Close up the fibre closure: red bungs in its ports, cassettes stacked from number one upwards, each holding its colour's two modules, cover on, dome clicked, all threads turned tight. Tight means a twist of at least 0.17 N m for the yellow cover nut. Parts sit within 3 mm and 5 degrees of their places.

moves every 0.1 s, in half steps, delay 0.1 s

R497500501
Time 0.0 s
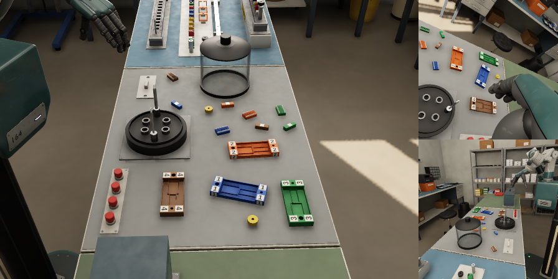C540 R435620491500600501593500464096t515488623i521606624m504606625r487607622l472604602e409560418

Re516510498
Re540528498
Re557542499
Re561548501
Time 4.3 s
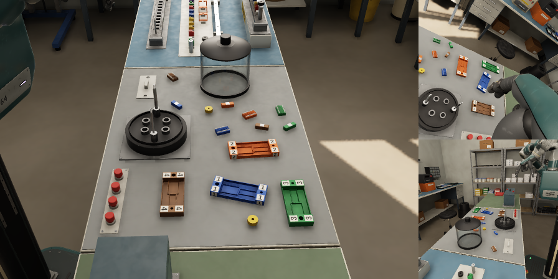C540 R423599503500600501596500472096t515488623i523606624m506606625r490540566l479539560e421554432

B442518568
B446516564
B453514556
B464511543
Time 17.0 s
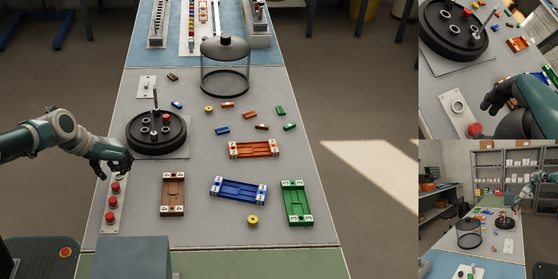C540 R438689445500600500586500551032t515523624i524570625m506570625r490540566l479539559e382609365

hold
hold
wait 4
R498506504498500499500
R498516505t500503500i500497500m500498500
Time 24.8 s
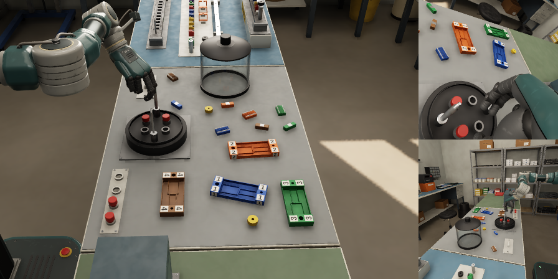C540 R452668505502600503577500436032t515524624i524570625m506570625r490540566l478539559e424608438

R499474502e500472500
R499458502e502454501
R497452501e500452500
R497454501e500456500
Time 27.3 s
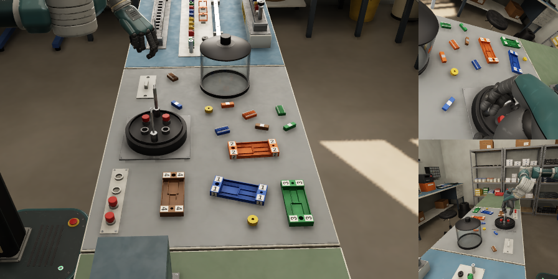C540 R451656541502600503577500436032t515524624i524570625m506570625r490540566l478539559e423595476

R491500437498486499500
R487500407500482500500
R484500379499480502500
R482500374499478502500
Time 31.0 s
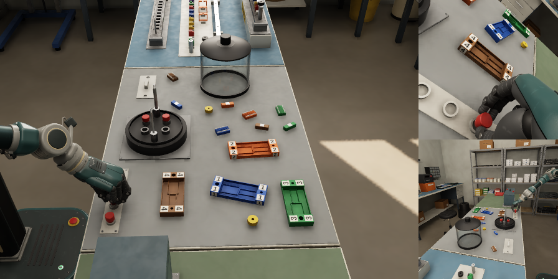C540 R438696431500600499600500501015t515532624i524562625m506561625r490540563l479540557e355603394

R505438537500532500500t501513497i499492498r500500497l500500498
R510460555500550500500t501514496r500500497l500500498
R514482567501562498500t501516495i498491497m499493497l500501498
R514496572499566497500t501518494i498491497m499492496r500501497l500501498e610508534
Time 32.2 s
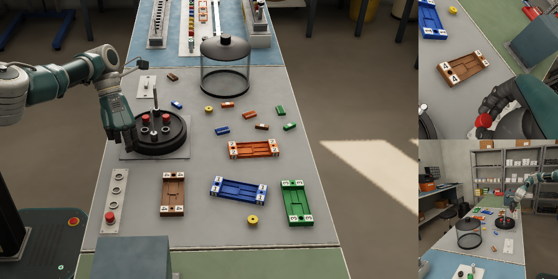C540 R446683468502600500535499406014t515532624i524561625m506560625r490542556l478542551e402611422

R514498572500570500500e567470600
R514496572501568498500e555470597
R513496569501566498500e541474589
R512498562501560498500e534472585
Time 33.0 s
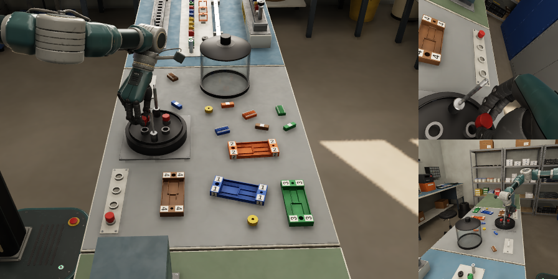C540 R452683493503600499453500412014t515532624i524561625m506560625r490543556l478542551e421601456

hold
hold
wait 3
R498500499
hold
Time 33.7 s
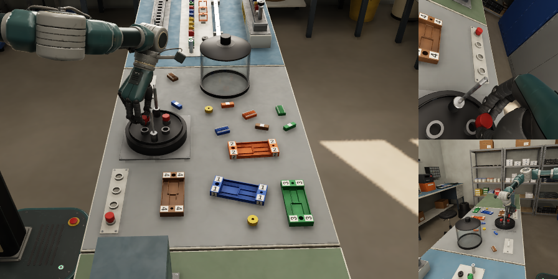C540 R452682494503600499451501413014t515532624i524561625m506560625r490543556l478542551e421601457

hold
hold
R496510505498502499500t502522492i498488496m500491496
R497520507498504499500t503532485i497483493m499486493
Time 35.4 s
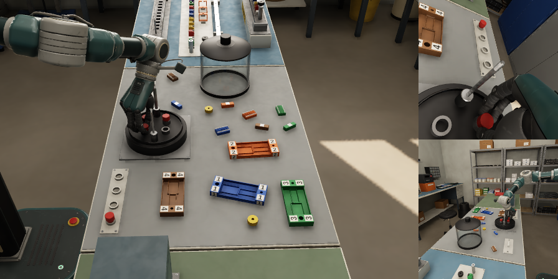C540 R452691494504600498450500413012t514532624i524560624m505558622r490543556l478542551e421606460

R492502503t501509498i499496499m500496499
Rt500499500i500500499m500500499
Rt500499500i500501500m500501499
Rt500499500i500501500m500502500
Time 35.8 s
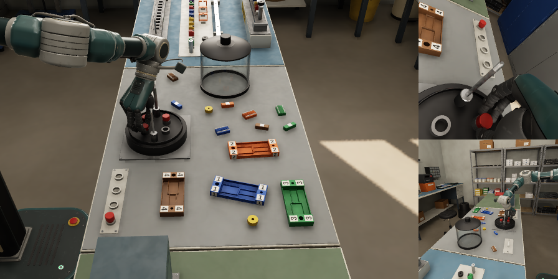C540 R452691494504600498450500413015t514530624i524562624m505559622r490543556l478542551e421606459

Rt500498499i500502500m500502500
R497500503t500495500i499504500m500505501r500499501l500499501
Ri499506500m501506502r500500503
Rt501497501r500499504l501498505
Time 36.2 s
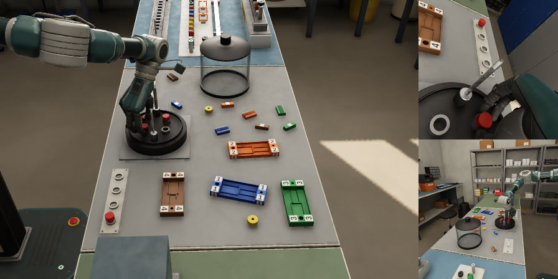C540 R451691494503600498450500413022t514527624i524565625m505563622r490543557l478541551e421606459

Ri500502500m501504502r500497505l501499503
R499496502t501500500r500498506l501499503
R499482502i500500501l500499505
R496464498t500498500i500502501m500503501r500501503
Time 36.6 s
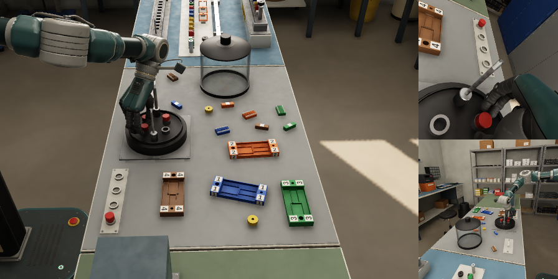C540 R451690494503600498450500413028t515525624i524568625m506567625r490540563l479539556e421606459

R494432484t500498500r500500502l500500503
R492408464i500501500
R486406428499500502500e477416435
R480422397e465420421
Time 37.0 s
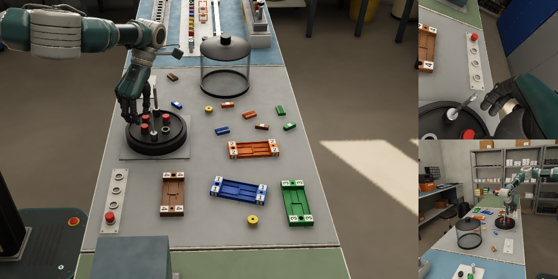C540 R450675489504600499450501413032t515523624i524570626m506570625r490540566l478539559e420598453

R477450380
R473480374501500503500
R474500372
R476514373499498502500
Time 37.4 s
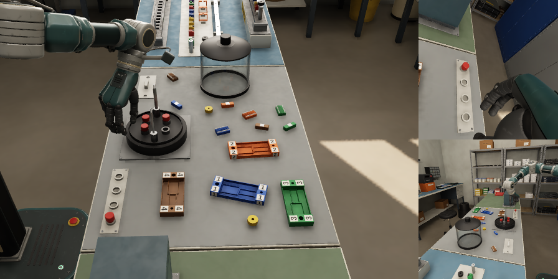C540 R446667463502600499450501413032t515523624i524570626m506570625r490540566l478539559e410586433

R476538373
R475564375499500502500
R476584378
R477588385e454548455
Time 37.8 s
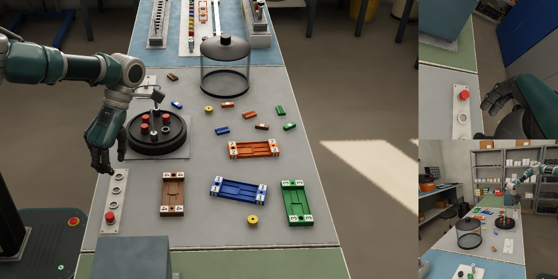C540 R441677436501600500451500413032t515523624i524570626m506570625r490540566l478539559e397589416

R481570415500498500500
R487544446e477534479
R495518478
hold
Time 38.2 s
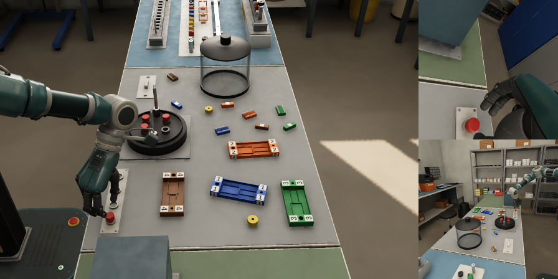C540 R438690419500600500451500413032t515523624i524570626m506570625r490540566l478539559e390597409

R499498502
hold
hold
R500506504
R500514504t500503500i500496500m500497500
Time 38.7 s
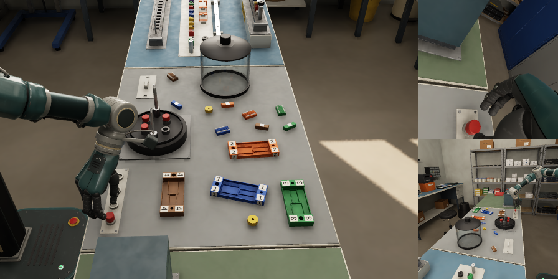C540 R438690419501600500451500413032t515523624i524570626m506570625r490540566l478539559e389598409

R500526504t500505500i500494500m500495500
R498534504t500505500i500494500m500495500
R498532504t500505500i500494500m500495500
R498522504t500504500i500494500m500495500
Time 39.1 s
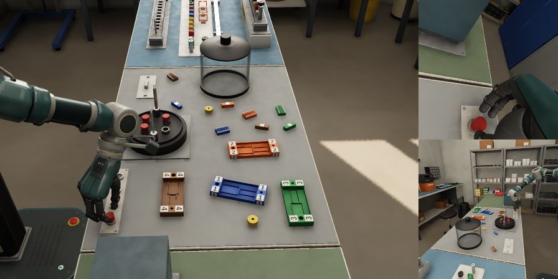C540 R438696419501600500451500413023t515527624i524565626m506566626r490540566l478539559e391601410

Rt500504500i500494500m500495500
Rt501500500i500498500m500499500
Rt501508498i499496498m500497498r500500499l501500499
R497500501t501515495i499493497m500494497r500500497l501500497
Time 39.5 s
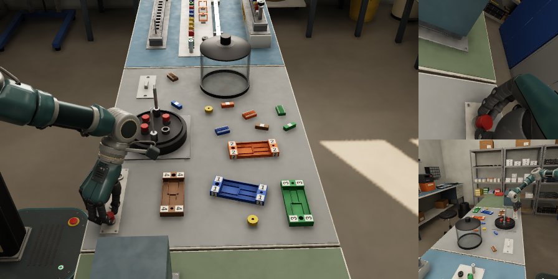C540 R438698419501600500451500413017t515529625i524560626m506562626r490540566l478539559e392602411

R497498501t502521493i498490496m500491496
R497484501t502519493r500500497l501500497
R498466504499502502500t502519494m500490496r500500497l501501498
R503438512500506500500l501501498
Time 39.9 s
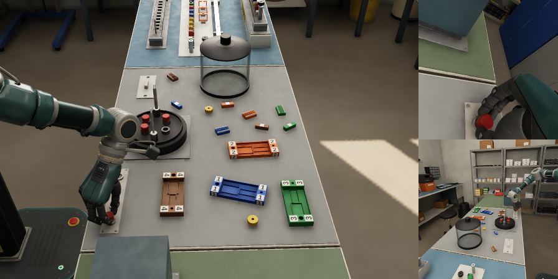C540 R438698419501600500451500413014t515532624i524559625m506562625r490540563l479539556e392602411

R508414526498514499500r500500497l500500498
R519396555498528499500
R530390584500542500500r500501497l500500498
R539388605499554502500e557464554
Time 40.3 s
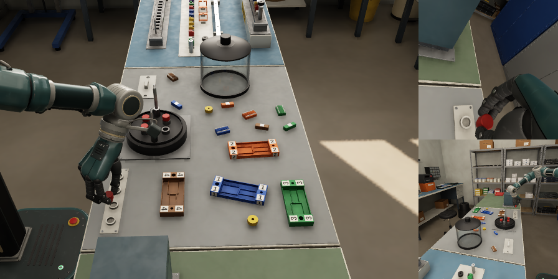C540 R440681424501600499442500419014t515532624i524559625m506562625r490540559l479539554e392596411

R541392615499560502500e565450571
R544404618498564499500r500501498l500501499e563452579
R542422617498564499500e560458586
R542452617500562500500e557478589
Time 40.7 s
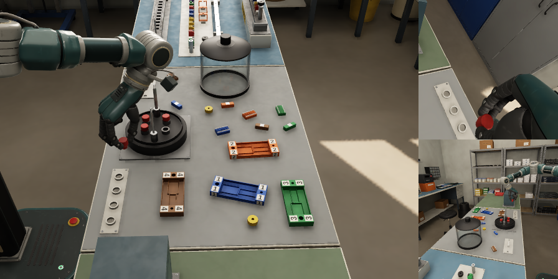C540 R449659447500600498414499449014t515532624i524559625m506562625r490541557l479540552e404587424

R544478618500562500500t501518494r499501499l500501499
R544498618499564497500
R542510617499562497500
R538530611499558497500
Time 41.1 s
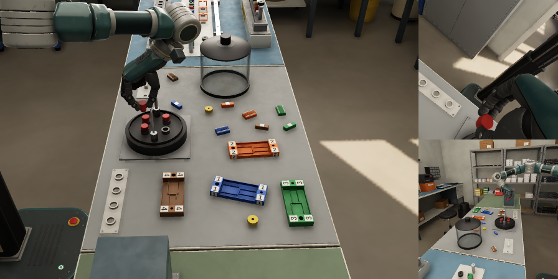C540 R459652472500600497400499493014t515532624i524559625m506562625r490542556l478541551e415585443

R535554599499552497500
R523578572499538497500
R514592543501524498500
R503594517
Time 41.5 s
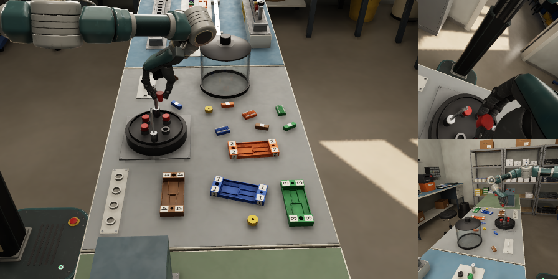C540 R466662492499600496404500529014t515532624i524559625m506562625r490542556l478542551e421595457

R498586505
R497564501
R497542503
R497518503
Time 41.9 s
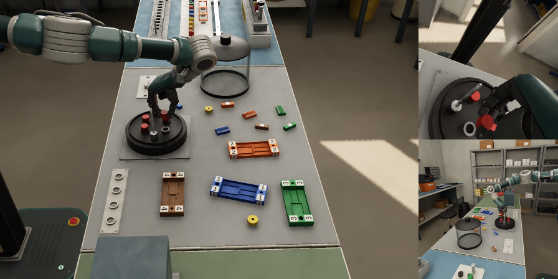C540 R467680494499600497406500533014t515532624i524559625m506562625r490542556l478542551e422606462

hold
hold
hold
R496510500501502498500t503528489i498486495m499485493
R496522500502504496500t504533485i497483493m499483491
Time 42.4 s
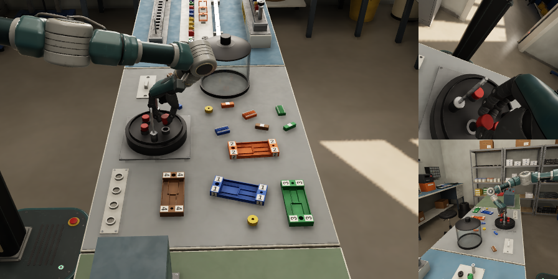C540 R467682494499600497406500533014t515532624i524559625m506562625r490542556l478542551e422608463

R496528500t504534484i497483493m499482491r500501500
R497526501
R497526503m498481491
R497526503
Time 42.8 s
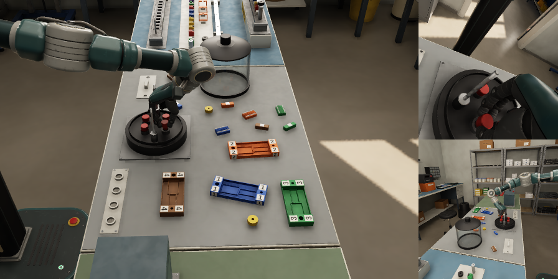C540 R467688494501600498406501535012t515533624i525558625m507562625r490543556l478542551e421610463

R497530503
R496534505
R496536505i495482493m503484493
R496536505
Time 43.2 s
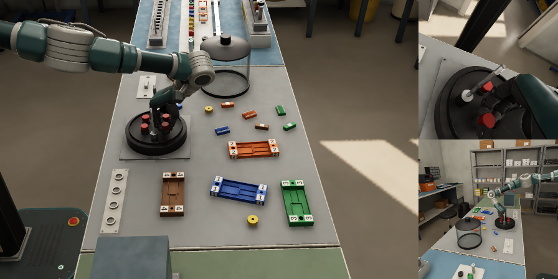C540 R467690494501600498406502535010t515534623i525558625m502559624r490543556l478542551e421613465

R496536505
hold
hold
hold
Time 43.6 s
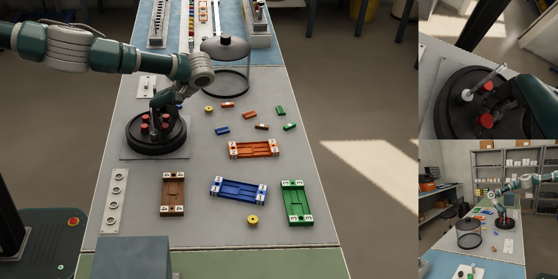C540 R467691494501600498406501535011t518532624i524559625m506558622r490543556l478542551e421614467

R497516503
R497504503t501527490i497486495m499490497
R497502503t500509497i499495498m500496498
Rt500499500i500500499m500500499
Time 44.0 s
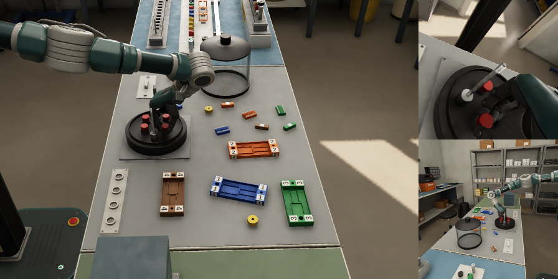C540 R467690494501600498406501534011t518532624i524559626m506558623r490543556l478542551e421613465

Rt500498500i499501500m501501500
Rt500498500i499501500m501501500
Rt499498500i499501500m500502501
Rt499495499i500506499m500507501r500499501l500499501
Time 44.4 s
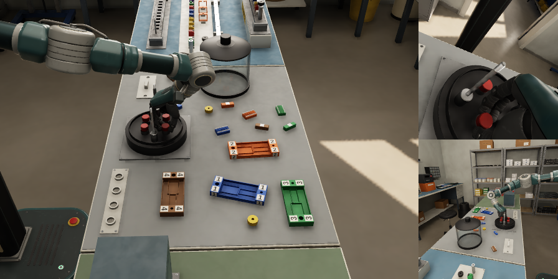C540 R467691494501600498406501534016t519529624i524562626m506558622r490543556l478542551e421613465

Rt497495500i499508499m500512503r500500503
Rm501514504r500499504l501498505
Rt498499501i500502500m501508503r500497505l501499504
R496496500t498501501m500500501r500498506l501498504
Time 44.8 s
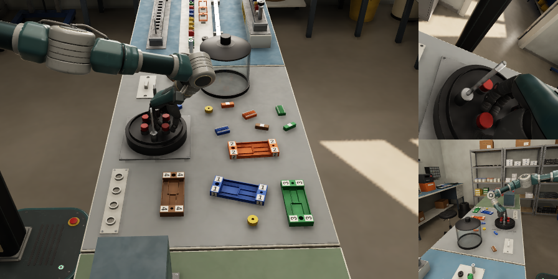C540 R467691494501600498406501534030t517525624i524569625m506569624r490543559l478540553e421613465

R496484500t499501500m500496500l501500504
R497468503t499497500i500503501m500500499r500501503
R497438503m500502500r500500502l500500502e505456489
R497414501i500502500l500500501e504446482
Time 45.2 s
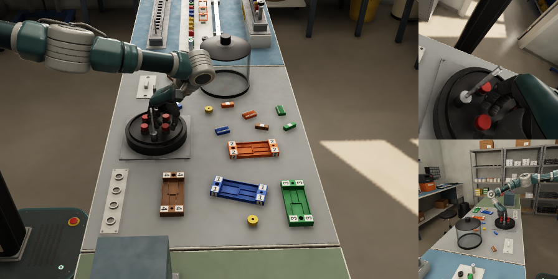C540 R467688494501600498406502535030t515524624i524570625m506569625r490541565l479539558e421611463

R497402501t500499500l500500501e502446481
R495408502e500450485
R497430501
R497456503
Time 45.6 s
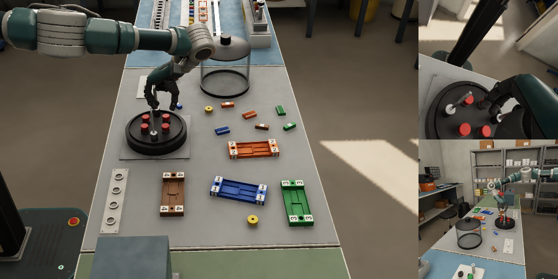C540 R467669494501600498406502534035t515522624i524572625m506572625r490540566l479539559e421598458

R497480503
R497492501
hold
hold
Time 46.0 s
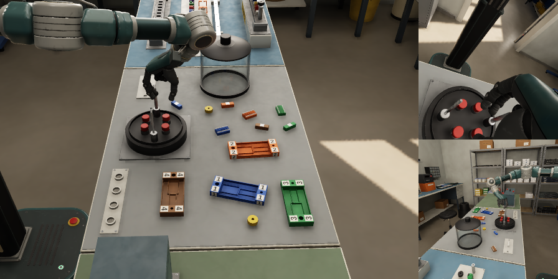C540 R467663494501600498406502534035t515522624i524572625m506572625r490540566l479539560e421595457

hold
B505496505
B513490515
B523484526
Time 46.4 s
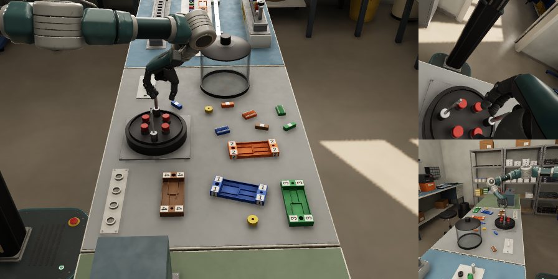C540 R468663495501600498406502534035t515522624i524572625m506572625r490540566l479539560e422595457

B532479535
B540474543
B545470549
B547469552
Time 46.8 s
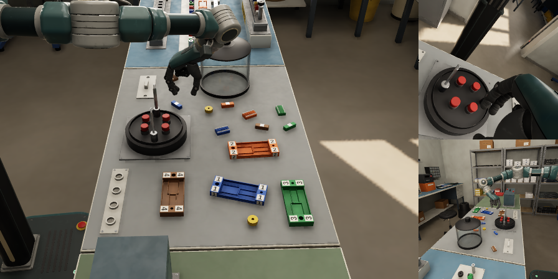C540 R484664501501600498403501523035t515522624i524572625m506572625r490540566l479539560e440596459

B547469552
B546470551
B543472547
B537476542
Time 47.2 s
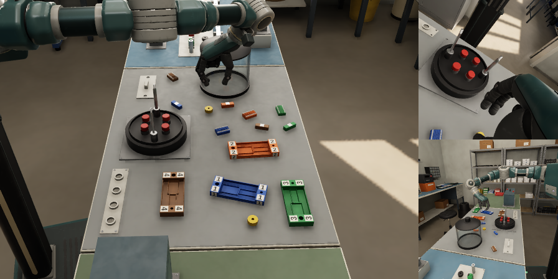C540 R505663514501600498400501508035t515522624i524572625m506572625r490540566l479539560e468595465

B530480533
B521486524
B512492513
hold
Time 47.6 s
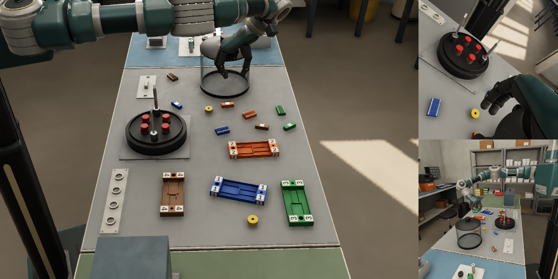C540 R517664523501600498400501499035t515522624i524572625m506572625r490540566l479539560e486595471

hold
hold
hold
hold
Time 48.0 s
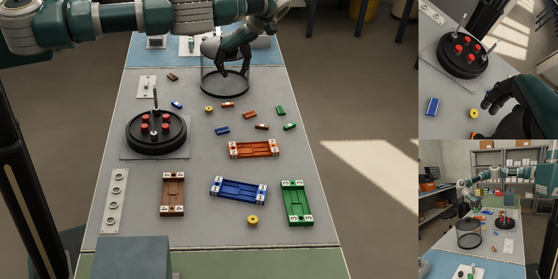C540 R516663523502600498400502499035t515522624i524572625m506572625r490540566l479539560e487595472

hold
hold
hold
R496500500
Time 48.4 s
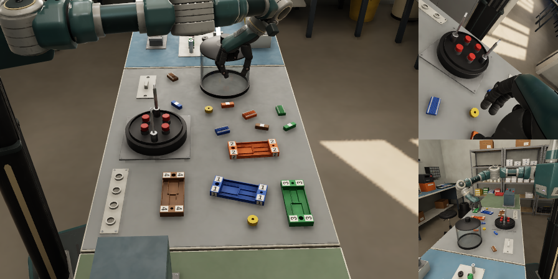C540 R517664523501600498400501499035t515522624i524572625m506572625r490540566l479539560e487595472

R496508500e500514504
R497524501e499530506
R497540501e499542508
R497546501e499550506
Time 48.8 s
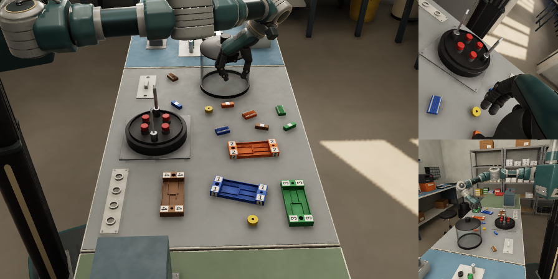C540 R517667523502600498400501499035t515522624i524572625m506572625r490540566l479539560e488597472

R497544501e499548506
R496534500e500542504
R496518500e500526504
Re500510504
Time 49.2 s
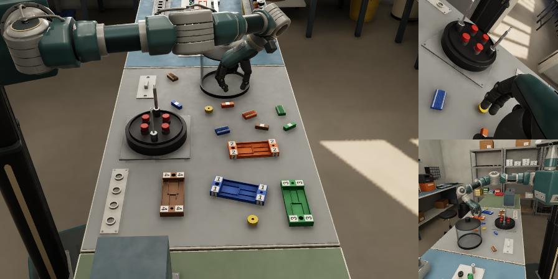C540 R517676523501600498400501499035t515522624i524572625m506572625r490540566l479539560e487607472

hold
hold
hold
R493500497500510500500
